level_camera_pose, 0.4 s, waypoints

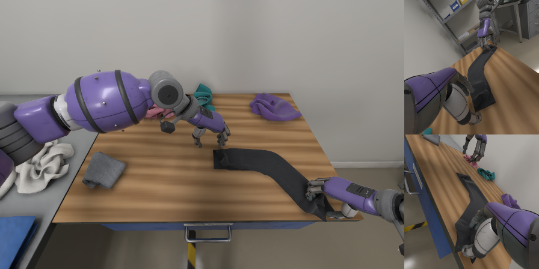R 338 479 141, 0 100 0, -55 0 83, 43, tips 15 18 124, 21 76 125, 4 76 125, -12 75 122. L 25 400 299, 0 100 0, -99 0 -11, 48, tips 15 -15 124, 21 -79 126, 4 -79 125, -13 -79 122. Base. Head 0 50. Camera 1303, 0 77 64, 100 0 0
R584620285500600500445500583043t500500500i500500500m500500500r500500500 L506600325500600500401500489048t500500500i500500500m500500500r500500500 B500500500 E500500

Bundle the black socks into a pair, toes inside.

R584620286498600502445497583042t500499500 L506600325500600500401500490048 E500499
